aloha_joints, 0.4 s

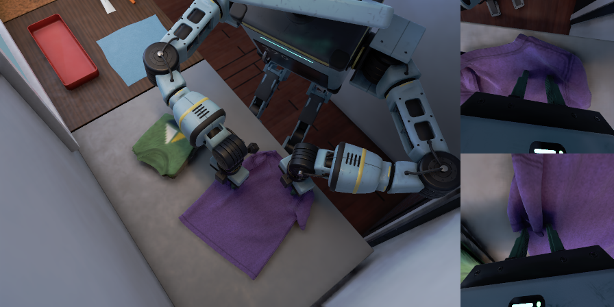R joints 118 7 -97 82 -92 82 -96, 510 28 810, 0 1 -100, 15 99 1, 35. L joints 120 49 -103 124 82 -79 48, 415 198 795, -1 0 -100, 47 89 -1, 34. Torso joints 349. Base. Camera 847 218 1827, -37 -21 -90, -54 84 2
[2.088, 0.850, -1.802, 2.158, 1.424, -1.370, 0.840, 0.31, 2.059, 0.115, -1.687, 1.432, -1.602, 1.438, -1.671, 0.32, 0.349, 0.000, 0.000, 0.000]

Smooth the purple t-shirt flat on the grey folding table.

[2.087, 0.850, -1.803, 2.156, 1.424, -1.369, 0.839, 0.31, 2.047, 0.110, -1.693, 1.414, -1.611, 1.427, -1.681, 0.32, 0.349, 0.000, 0.000, 0.000]
